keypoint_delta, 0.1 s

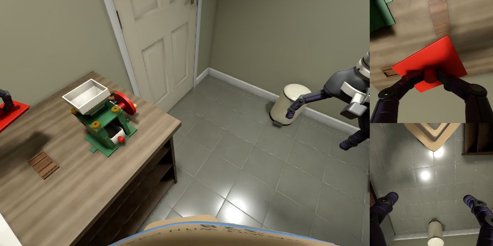R 300 316 220, 0 100 0, -72 0 70, 104, tips 0 -61 146, 0 60 147. L -508 350 299, -18 96 20, -74 0 -67, 15, tips 0 15 146, 0 -17 146. Base. Camera 572, 0 80 60, 100 0 0

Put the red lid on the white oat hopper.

R500500500504500497497500503t500500500i500500500 L547467513514500515494500492t500483492i500525488 B500500500
